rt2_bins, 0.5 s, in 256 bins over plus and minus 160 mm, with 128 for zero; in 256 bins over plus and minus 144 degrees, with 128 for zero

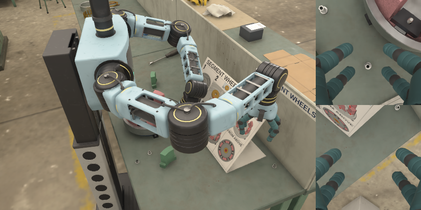R 516 -282 248, 0 0 -100, 87 -49 0, 69, tips 19 -42 131, 19 43 131, -19 42 131, -19 -43 131. L 265 -46 80, -42 8 -90, 19 98 0, 37, tips 19 26 131, 19 -27 131, -19 -27 131, -19 27 132. Base. Camera 175 -873 919, 3 76 -65, 99 -10 -7

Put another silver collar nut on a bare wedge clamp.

0 128 128 128 128 128 128 98 128 128 128 128 128 128 128 128 128 128 128 128 129 126 109 128 128 134 206 128 125 128 128 133 127 128 133 127 128 122 127 128 128 128
